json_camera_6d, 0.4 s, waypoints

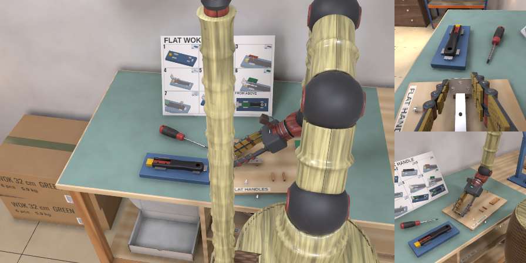R 130 83 1382, -76 45 47, 3 -70 71, 44. Camera 1080, -6 -71 -70
{"arm": {"position": [0.130, 0.083, 1.382], "rotation": [-0.651, -0.554, -0.518, 0.030, -0.701, 0.713], "gripper": 0.044}}

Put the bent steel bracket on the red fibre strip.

{"arm": {"position": [0.085, 0.050, 1.352], "rotation": [-0.655, -0.554, -0.514, 0.030, -0.699, 0.715], "gripper": 0.031}}
